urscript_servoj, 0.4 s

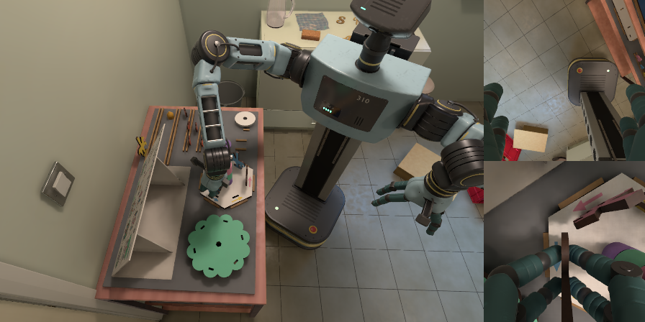R joints -59 143 39 99 -75 65 47, 489 -264 87, 0 -17 -98, -100 -1 0, 0, tips 18 -7 130, 19 8 130, -19 8 131, -19 -8 131. L joints 112 68 -80 122 -66 111 -31, 356 253 307, 0 0 -100, 0 -100 0, 112, tips 19 66 131, 19 -66 131, -19 -66 131, -19 66 131. Torso joints 730. Base. Camera 790 59 936, -45 -30 -84, -55 83 0
servoj([-1.0284, 2.4912, 0.6743, 1.7218, -1.3033, 1.1369, 0.8180]) # right
rq_move(255) # right
set_thumb([0.018, -0.007, 0.130]) # right
set_index([0.019, 0.008, 0.130]) # right
set_middle([-0.019, 0.008, 0.131]) # right
set_ring([-0.019, -0.008, 0.131]) # right
servoj([1.9489, 1.1916, -1.3924, 2.1326, -1.1497, 1.9315, -0.5392]) # left
rq_move(0) # left
set_thumb([0.019, 0.066, 0.131]) # left
set_index([0.019, -0.066, 0.131]) # left
set_middle([-0.019, -0.066, 0.131]) # left
set_ring([-0.019, 0.066, 0.131]) # left
set_torso([0.730])
set_base([0.000, 0.000, 0.0000])

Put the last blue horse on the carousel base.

servoj([-1.0583, 2.5043, 0.6834, 1.6921, -1.2865, 1.1315, 0.7925]) # right
rq_move(254) # right
set_thumb([0.018, 0.014, 0.118]) # right
set_index([0.020, -0.026, 0.105]) # right
set_middle([-0.018, -0.028, 0.104]) # right
set_ring([-0.019, 0.027, 0.105]) # right
